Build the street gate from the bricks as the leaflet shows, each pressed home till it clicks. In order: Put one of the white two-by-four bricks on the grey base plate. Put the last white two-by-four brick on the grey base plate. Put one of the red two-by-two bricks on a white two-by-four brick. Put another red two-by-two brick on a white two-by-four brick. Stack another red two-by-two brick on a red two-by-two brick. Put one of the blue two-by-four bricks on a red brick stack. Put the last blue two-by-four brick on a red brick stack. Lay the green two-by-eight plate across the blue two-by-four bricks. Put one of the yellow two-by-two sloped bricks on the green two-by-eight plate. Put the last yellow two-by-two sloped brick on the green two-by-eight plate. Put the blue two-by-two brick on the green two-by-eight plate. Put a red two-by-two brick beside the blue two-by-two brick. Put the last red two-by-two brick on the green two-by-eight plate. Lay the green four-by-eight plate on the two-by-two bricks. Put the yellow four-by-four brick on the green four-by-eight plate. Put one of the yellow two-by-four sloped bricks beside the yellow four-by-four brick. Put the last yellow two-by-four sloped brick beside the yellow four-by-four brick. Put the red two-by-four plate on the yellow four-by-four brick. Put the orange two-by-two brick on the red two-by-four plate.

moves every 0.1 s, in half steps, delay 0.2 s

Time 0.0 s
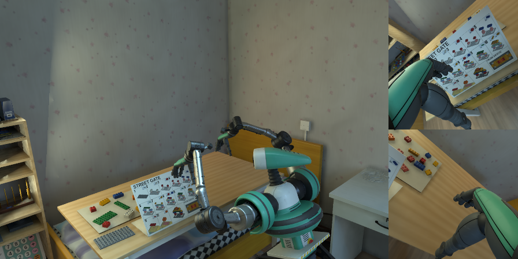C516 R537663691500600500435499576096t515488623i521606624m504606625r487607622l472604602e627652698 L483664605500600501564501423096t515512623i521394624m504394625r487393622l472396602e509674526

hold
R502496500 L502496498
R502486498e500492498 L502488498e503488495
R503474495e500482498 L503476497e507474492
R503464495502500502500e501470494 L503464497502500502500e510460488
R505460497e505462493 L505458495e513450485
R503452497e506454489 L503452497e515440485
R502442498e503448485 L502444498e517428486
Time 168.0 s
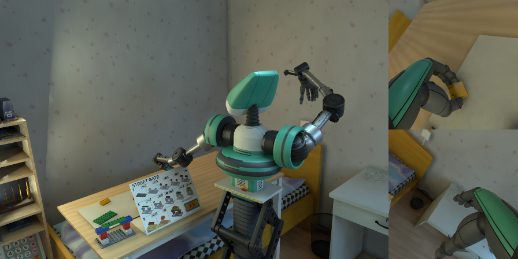C516 R660592701500600500569500572096t515488623i521606624m504606625r487607622l472604602e661582608 L456736741500600500401500484026t515473624i523432625m506432624r490460559l479460553e476664676

L500470498i498514496r499499499l500499499
L499462496500498500500
L489452487500488500500t503472490i498515496m499513495r500499499l500499499
L475444475500478500500
L456440452500468502500
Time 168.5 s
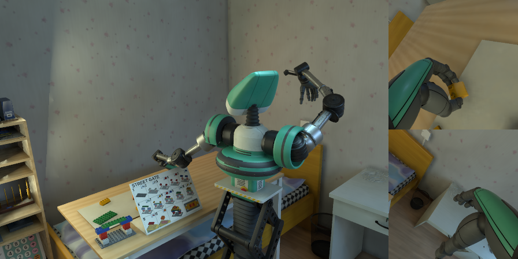C516 R660592701500600500569500572096t515488623i521606624m504606625r487607622l472604602e661582608 L455727740500600500402500479026t515473624i524432625m506432624r490458557l478458551e474664671

L441438436500464502500t503473490r500499499
L433440426498460500500
L431440426498460500500
L431442426498460500500t503474491i498514496m500512496
L431442426500460500500
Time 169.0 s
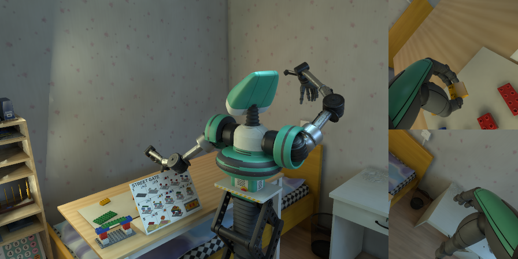C516 R660592700500600500569500572096t515488623i521606624m504606625r487607622l472604602e661582608 L441711723499600500414500449026t515473624i524432625m506432624r490457556l478458551e471664652

L431442426500460500500
L431442426498460500500t503475491
L431442428498460500500
L431442428498460500500
L431444426500460500500
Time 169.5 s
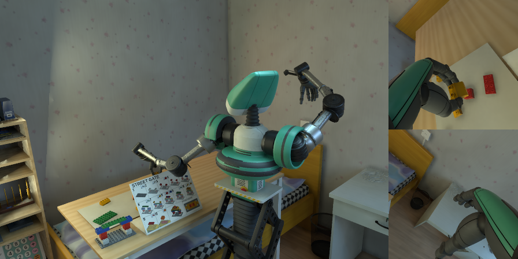C516 R660592701500600500569500572096t515488623i521606624m504606625r487607622l472604602e661582608 L424697704500600500436500423026t515473624i523432625m507431625r490457556l478458551e470661637

L430450424500460500500
L429462419498460501500
L428478415498460501500
L429500411498460500500
L430516413500460500500
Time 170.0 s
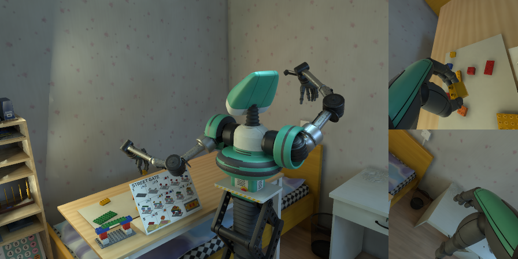C516 R660592701500600500569500572096t515488623i521606624m504606625r487607622l472604602e661582608 L408687683500600500466500406026t515473624i523432625m507431625r490457556l478458551e469655627

L432530414500460502500e506502485
L436540415500462502500e506506493
L439546413500462500500
L439544413498460500500
L443544410498460501500
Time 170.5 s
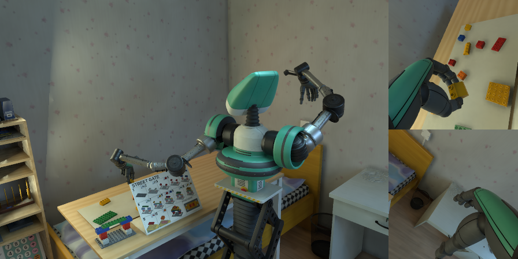C516 R660592701500600500569500572096t515488623i521606624m504606625r487607622l472604602e661582608 L392695661500600501500501400026t515473624i523432625m507431625r490457556l478458551e470654623

L453544406500460502500
L474544401500460502500
L496540396498460501500
L527534397498460501500
L546528402498462501500e580556439
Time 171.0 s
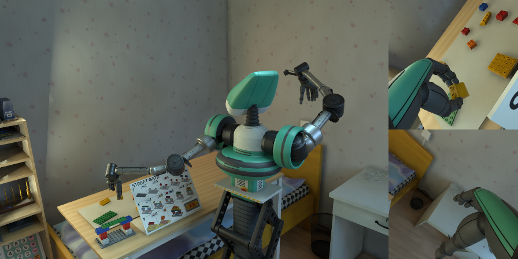C516 R659592701500600500569500572096t515488623i521606624m504606625r487607622l472604602e661582608 L386705636500600500534500406026t515473624i523432625m507432625r490457556l478458551e473653618

L556522411500464500500e586566459
L552518422500466500500e574564485
L544514438498472500500e558552499
L531512456498480500500e540536505
L518506476e519518505
